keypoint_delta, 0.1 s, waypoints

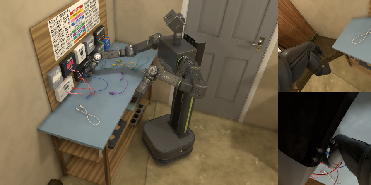R -436 1281 1757, -61 17 -78, 11 99 13, 0, tips 12 30 89, 15 47 91, 5 37 53, -9 36 47, -18 35 43. L 25 1058 1237, -10 99 10, 70 0 72, 12, tips 14 -22 91, 14 -57 91, 5 -36 62, -8 -34 56, -18 -33 50. Base. Camera 2120, 2 64 77, 100 -3 0

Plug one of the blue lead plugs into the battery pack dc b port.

R502500500500500500500500500t507521485i505479483m500500501r501499501l500500500 L498500500504501504498501497t500500500i500500500m499500500r500499500l501500500 B500500500
